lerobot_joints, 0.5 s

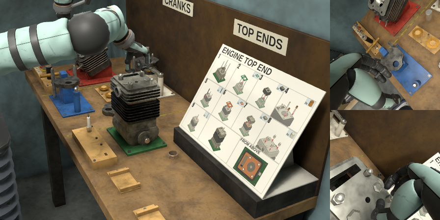R joints 103 50 -87 97 88 -76 93, 583 -76 1022, 1 0 -100, 99 10 1, 12, tips 14 22 90, 15 57 92, 6 37 62. L joints 119 73 -104 112 -107 104 -67, 455 230 1047, -1 -42 -91, 0 -91 42, 32, tips 13 -16 105, 20 -61 105, 5 -62 105. Torso joints 239. Base. Camera 96 -1165 1477, 42 79 -44, 89 -46 2
{"right_j1.pos": 103.4, "right_j2.pos": 50.0, "right_j3.pos": -86.8, "right_j4.pos": 96.6, "right_j5.pos": 88.4, "right_j6.pos": -76.1, "right_j7.pos": 93.0, "right_grip.pos": 15, "right_thumb_x.pos": 13.7, "right_thumb_y.pos": 21.9, "right_thumb_z.pos": 90.4, "right_index_x.pos": 14.6, "right_index_y.pos": 57.0, "right_index_z.pos": 91.6, "right_middle_x.pos": 5.6, "right_middle_y.pos": 37.0, "right_middle_z.pos": 61.8, "left_j1.pos": 119.3, "left_j2.pos": 73.4, "left_j3.pos": -103.8, "left_j4.pos": 111.7, "left_j5.pos": -106.5, "left_j6.pos": 103.9, "left_j7.pos": -66.9, "left_grip.pos": 40, "left_thumb_x.pos": 12.8, "left_thumb_y.pos": -16.4, "left_thumb_z.pos": 104.9, "left_index_x.pos": 20.3, "left_index_y.pos": -61.2, "left_index_z.pos": 105.4, "left_middle_x.pos": 5.1, "left_middle_y.pos": -61.8, "left_middle_z.pos": 105.3, "t1.pos": 239.0, "forward.pos": 0.0, "left.pos": 0.0, "turn_left.pos": 0.0}

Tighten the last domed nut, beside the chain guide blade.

{"right_j1.pos": 100.3, "right_j2.pos": 52.6, "right_j3.pos": -83.1, "right_j4.pos": 98.0, "right_j5.pos": 90.7, "right_j6.pos": -65.0, "right_j7.pos": 67.0, "right_grip.pos": 16, "right_thumb_x.pos": 13.8, "right_thumb_y.pos": 22.1, "right_thumb_z.pos": 90.4, "right_index_x.pos": 14.6, "right_index_y.pos": 57.1, "right_index_z.pos": 91.5, "right_middle_x.pos": 5.6, "right_middle_y.pos": 37.1, "right_middle_z.pos": 61.9, "left_j1.pos": 119.6, "left_j2.pos": 73.5, "left_j3.pos": -103.8, "left_j4.pos": 111.8, "left_j5.pos": -106.5, "left_j6.pos": 104.1, "left_j7.pos": -67.0, "left_grip.pos": 40, "left_thumb_x.pos": 12.4, "left_thumb_y.pos": -16.1, "left_thumb_z.pos": 104.9, "left_index_x.pos": 20.5, "left_index_y.pos": -61.4, "left_index_z.pos": 105.8, "left_middle_x.pos": 5.0, "left_middle_y.pos": -62.1, "left_middle_z.pos": 105.2, "t1.pos": 237.8, "forward.pos": 0.0, "left.pos": 0.0, "turn_left.pos": 0.0}
